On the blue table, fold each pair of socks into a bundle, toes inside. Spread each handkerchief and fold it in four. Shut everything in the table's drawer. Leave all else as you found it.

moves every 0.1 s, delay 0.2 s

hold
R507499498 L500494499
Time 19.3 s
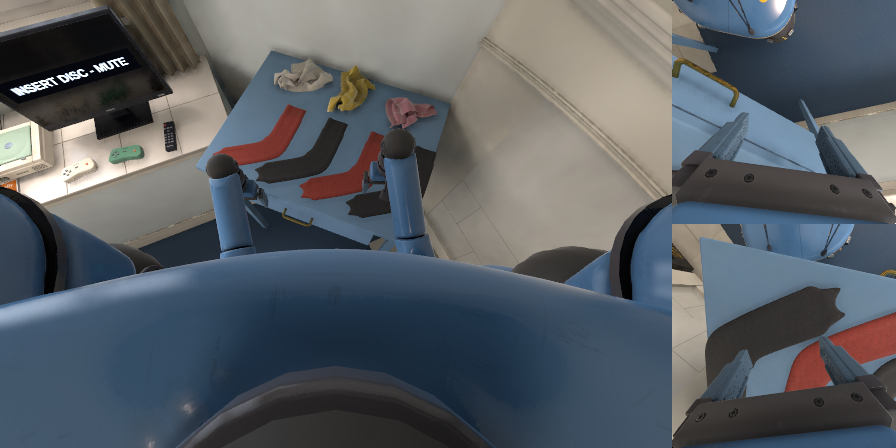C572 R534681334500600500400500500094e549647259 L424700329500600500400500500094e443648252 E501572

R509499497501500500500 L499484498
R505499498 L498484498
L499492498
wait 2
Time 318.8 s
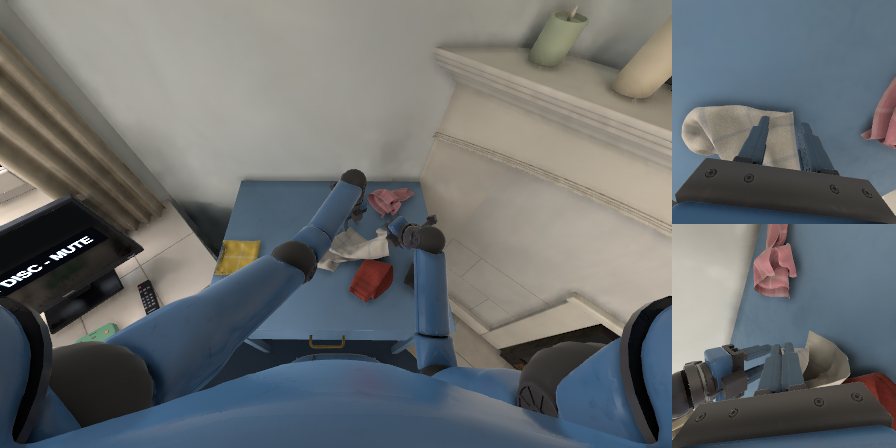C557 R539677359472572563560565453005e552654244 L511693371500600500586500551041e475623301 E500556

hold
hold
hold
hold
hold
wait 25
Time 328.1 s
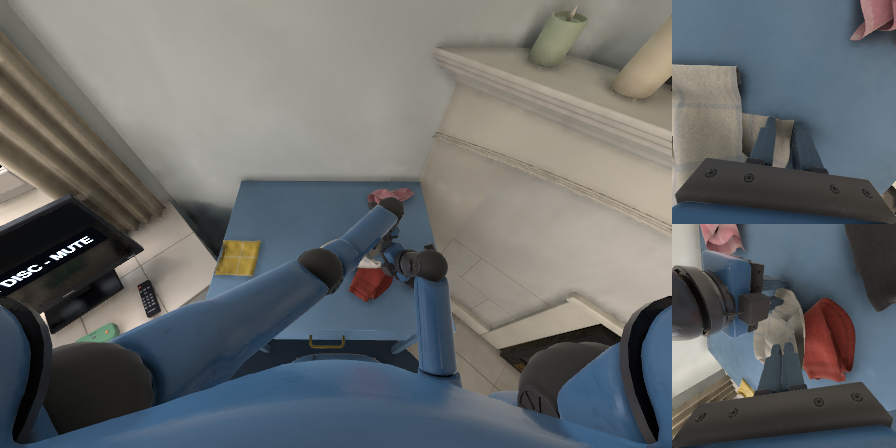C557 R531679331466582547554558439005e553653227 L537703356499600505598500521025e489620294 E500556

L496502499
L496502499500500500493
L496503499500500500493
L496502499500500500495
hold
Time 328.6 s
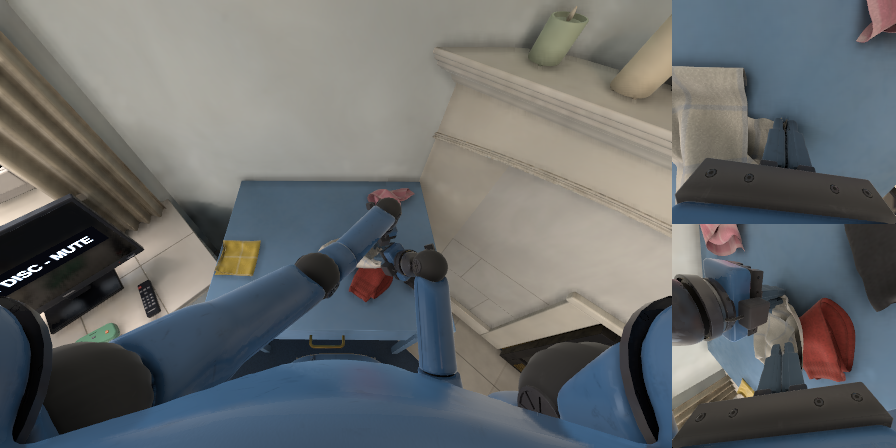C557 R531679331466582547554558439005e553653227 L535703356499600505598500521003e488622293 E500556

L498503499
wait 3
L499502499
hold
hold
R501496501500502500500 L496494501501496499500
R503491502501504500500 L492484504502491498500
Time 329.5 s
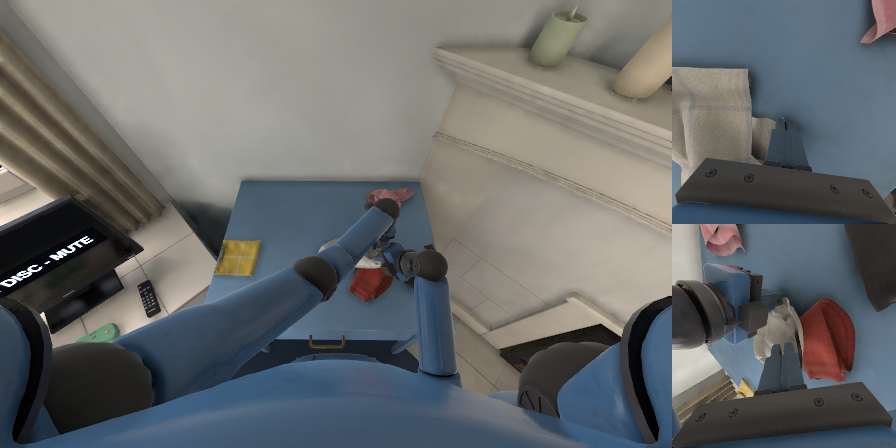C557 R531679331466582547554558439005e553653227 L534703356499600505598500522002e486624292 E500556

R503488503502505501500 L489476505503488497500
R503487503502506501500 L488472505504487497500
R503486502501506501500 L488471504504488497500
R503485502501505501500 L488472504504488497500
R501486503502506501500 L487475503505487496500
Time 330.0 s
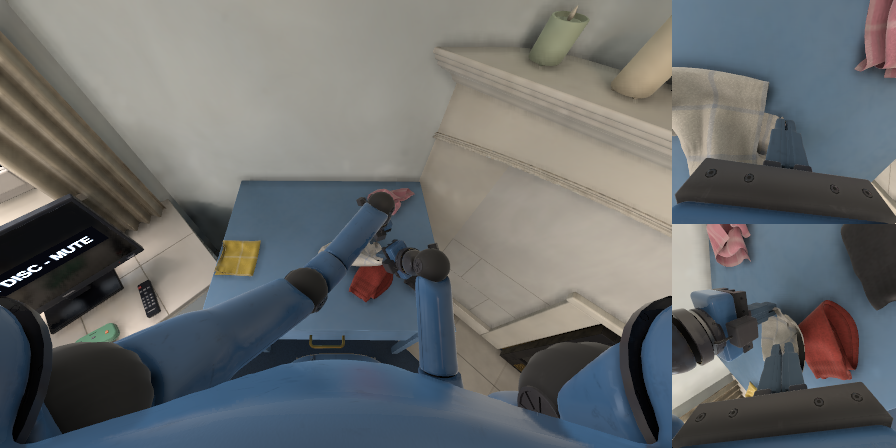C557 R533674332469580551549559436005e553653226 L530694357502600510593494537002e481631288 E500556

R500486503503507501500 L487478501506486495500
R499486503502507501500 L486479499506486494500
R499486503502506501500 L485479498506487494500
R498486504502506501500 L484481498507487495500
R498486505502506501500 L484482498506488495500
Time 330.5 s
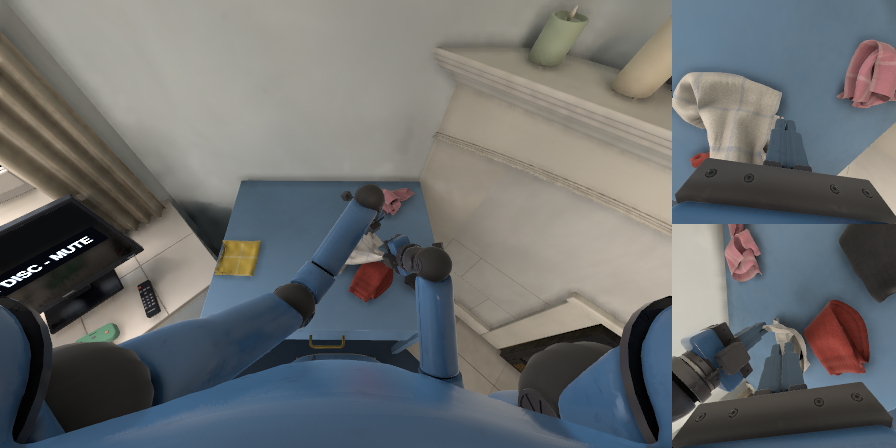C557 R533666333474578557540562433005e553653227 L522680358507598521580482557002e474638281 E500556

R498486505501505501500 L483482497505489495500
R498486505501505501500 L482482496505490496500
R497485505502505501500 L482482496506490496500
R496485505502505501500 L481482496506490496500
R497486505502505501500 L480482495505490496500
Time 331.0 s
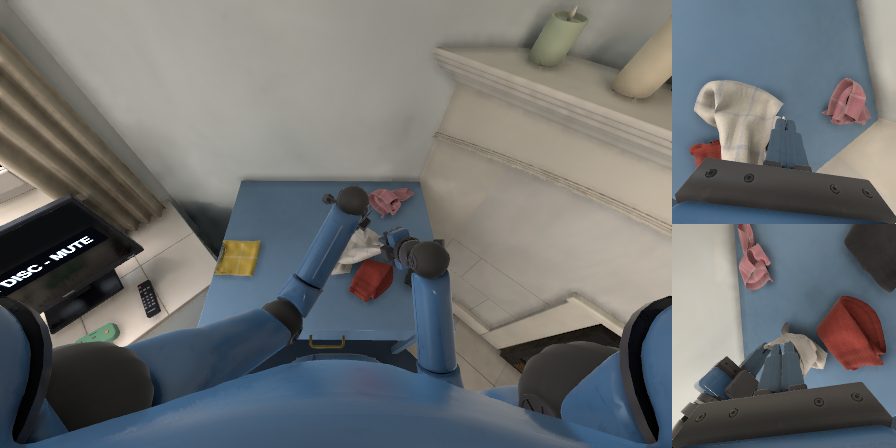C557 R532659336479576562531565431005e553654231 L513670357510594534563468570002e467644274 E500556

R497486505501505501500 L481482495505489496500
R497486505501505501500 L481482495505489495500
R497486505502506501500 L481482495506489495500
R497486505502506501500 L480481494506490496500
R496485504502505501500 L480479493507491496500
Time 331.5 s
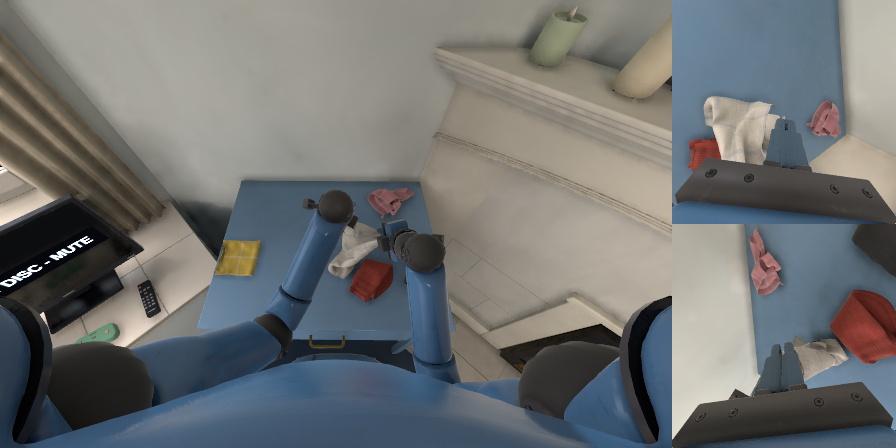C557 R531651339484573566523568430005e553654236 L503660354510588545545455577002e461648268 E500556

R495485504502505501500 L478478493507490496500
R495485504502506501500 L477478493507490496500
R495485505502506501500 L476477492508490495500
R494485505501506501500 L476477492508490495500
R494485504501506502500 L477478492507490496500
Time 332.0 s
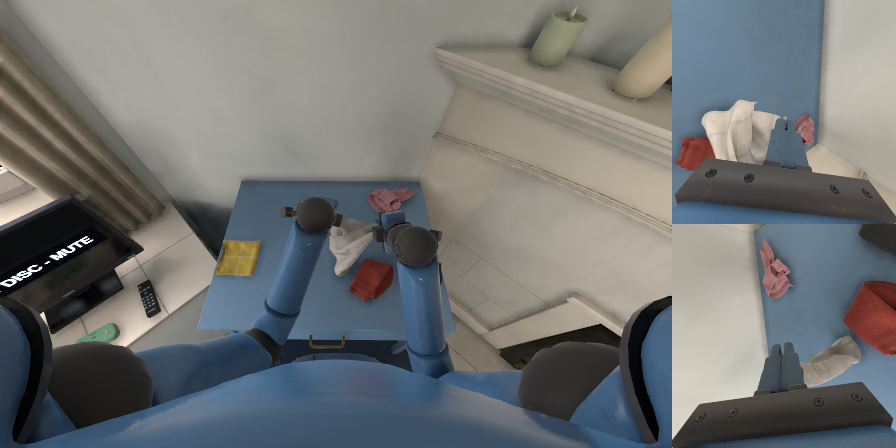C557 R528643341490571570514571431005e551654243 L491648350507581558526442577002e457651261 E500556

R494486503502506502500 L478479492507491496500
R495487503502505501500 L479481492507491496500
R495488503501505501500 L481482493506492496500
R496489503501504501500 L484485494505493497500
R497492503501503500500 L488488496504495498500
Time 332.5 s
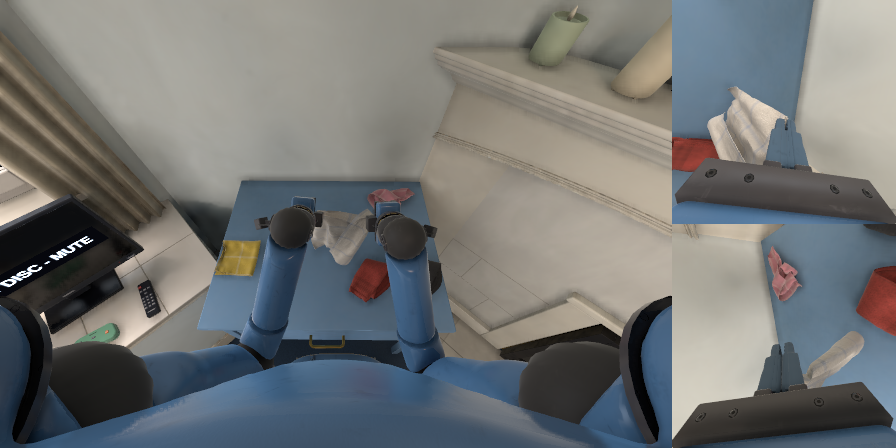C557 R525635344496568573505573432005e548653250 L479637346503571570507430571002e452652255 E500556

R498496501 L493493498
L498498499501499500500
L500500500
hold
hold
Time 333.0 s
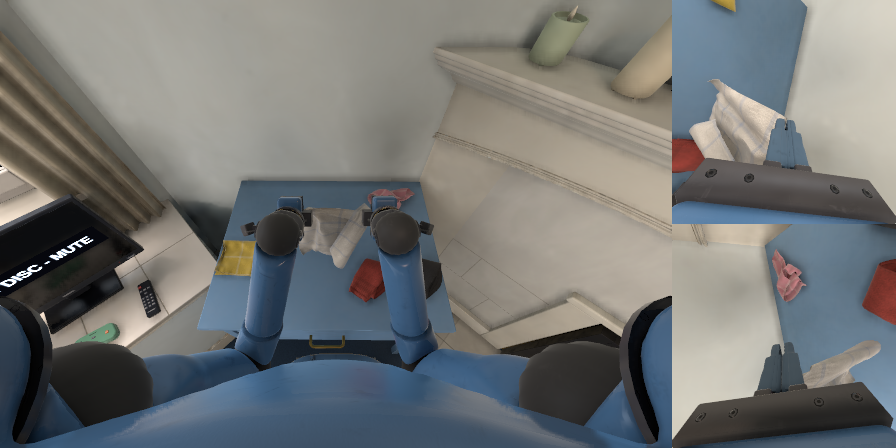C557 R524632345499567574501574433005e546653254 L473631344500567574499426567002e451653253 E500556

hold
hold
hold
hold
hold
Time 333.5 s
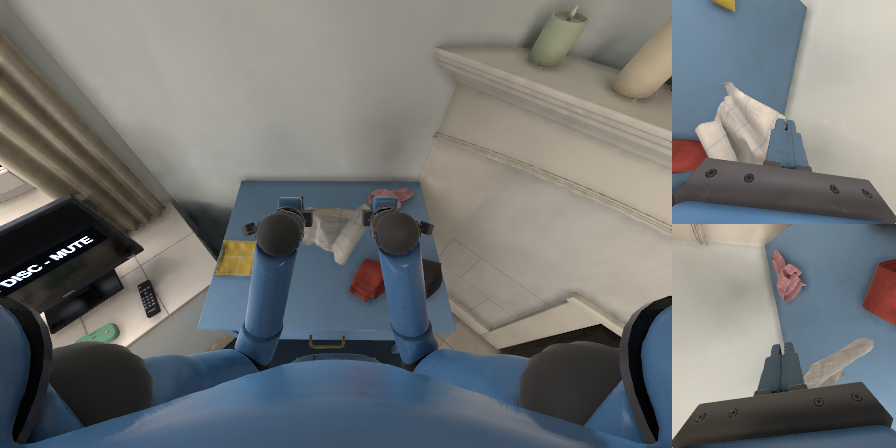C557 R524632345499567574501574433005e546653254 L473632344499567574499426567002e451653253 E500556

hold
hold
hold
hold
hold
